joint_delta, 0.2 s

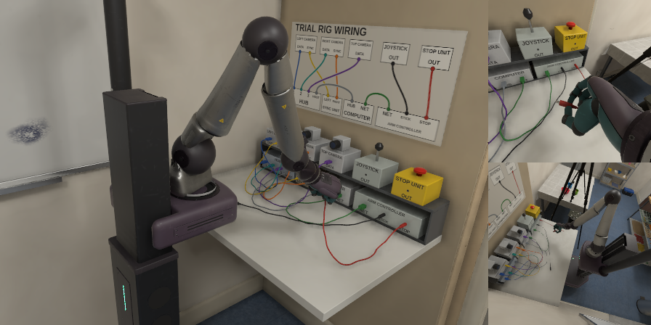R joints 68 33 39 134 -9 -22 22, 455 -140 151, 36 38 -85, 72 -69 0, 1, tips 18 34 107, 19 54 109, 7 46 62, -10 44 56, -23 42 51. Torso joints 723. Base. Camera -447 -806 683, 60 71 -36, 77 -64 4

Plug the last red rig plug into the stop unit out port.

R356471394472701472482499t502522485i505479482m500500500r500500499l500500500 B500500500
